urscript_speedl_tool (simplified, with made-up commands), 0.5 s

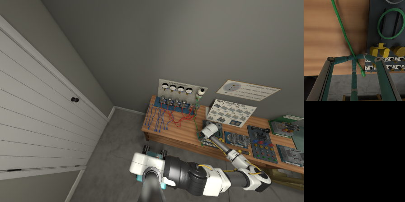R 515 1170 220, 2 100 -7, 71 -6 -70, 3, tips 0 -5 200, 10 7 201, -6 3 201. Base. Camera 1183, 0 86 51, 100 1 0

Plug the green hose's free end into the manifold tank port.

speedl(in_tool([-0.012, -0.051, -0.009, 0.00, 0.00, -0.02]), a=5)
rq_move(241)
set_thumb([0.000, 0.007, -0.002])
set_index([-0.007, -0.004, -0.004])
set_middle([0.006, -0.004, -0.005])
set_base([0.000, 0.000, 0.000])
